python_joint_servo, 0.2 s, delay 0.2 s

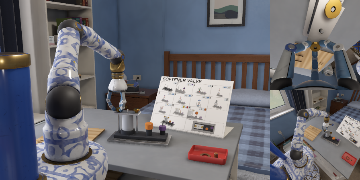R joints -35 44 -40 84 30 63 169, 584 91 156, 0 0 -100, -100 0 0, 25, tips 0 -20 146, 19 10 147, -18 10 147. Torso joints 565. Base. Camera -644 -573 510, 89 42 -19, 42 -91 -2
arm.servo_j([-0.612, 0.774, -0.696, 1.458, 0.528, 1.101, 2.954])
arm.gripper.move(0.025)
arm.move_thumb(0.000, -0.020, 0.146)
arm.move_index(0.019, 0.010, 0.147)
arm.move_middle(-0.018, 0.010, 0.147)
torso.move(0.565)
base.move(0.000, 0.000, 0.000)

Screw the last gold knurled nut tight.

arm.servo_j([-0.542, 0.735, -0.571, 1.463, 0.424, 1.068, 2.454])
arm.gripper.move(0.032)
arm.move_thumb(0.000, -0.024, 0.147)
arm.move_index(0.023, 0.013, 0.147)
arm.move_middle(-0.022, 0.013, 0.147)
